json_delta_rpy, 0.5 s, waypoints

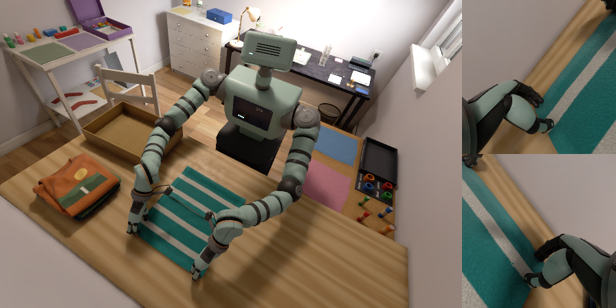R 704 -121 14, 2 0 -100, 99 14 2, 34, tips 13 16 104, 18 63 105, 3 63 105. L 709 138 14, 2 0 -100, -99 14 -2, 34, tips 13 -16 104, 18 -63 105, 3 -63 105. Base. Camera 874 227 794, -62 -23 -75, -48 87 12

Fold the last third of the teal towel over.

{"right": {"position": {"x": 0.7, "y": 0.3, "z": -7.1}, "rotation": {"roll": 0.0, "pitch": 0.1, "yaw": 0.0}, "grip": 0.02, "thumb": {"thumb_x": 1.6, "thumb_y": 22.5, "thumb_z": -5.7}, "index": {"index_x": 0.0, "index_y": -15.2, "index_z": -2.8}, "middle": {"middle_x": 0.0, "middle_y": -8.7, "middle_z": -2.0}}, "left": {"position": {"x": 0.6, "y": 0.2, "z": -6.1}, "rotation": {"roll": 0.0, "pitch": 0.1, "yaw": 0.1}, "grip": 0.00, "thumb": {"thumb_x": 1.8, "thumb_y": -24.4, "thumb_z": -6.3}, "index": {"index_x": -1.0, "index_y": 17.1, "index_z": -3.7}, "middle": {"middle_x": 0.0, "middle_y": 10.0, "middle_z": -1.8}}}
